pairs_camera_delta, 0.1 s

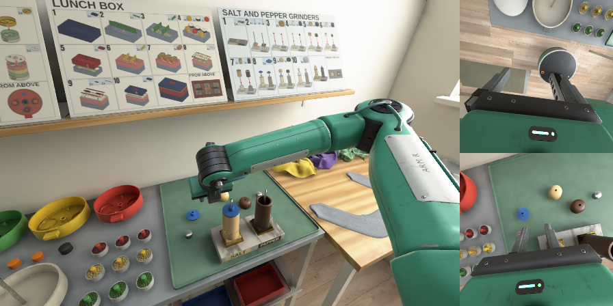R -64 134 590, -15 51 85, 95 -17 27, 36. L -460 186 141, 0 87 50, 93 -19 32, 110. Base. Head -22 30. Camera 568, 0 -86 -50

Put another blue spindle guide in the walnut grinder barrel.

R: position x=-38 y=+24 z=+46 rotation rx=+0.5 ry=+3.2 rz=+2.4 | L: position x=+0 y=+0 z=+0 | base forward=+0 left=+0 turn_left=+0.0 | head pan=+0.0 tilt=+0.1
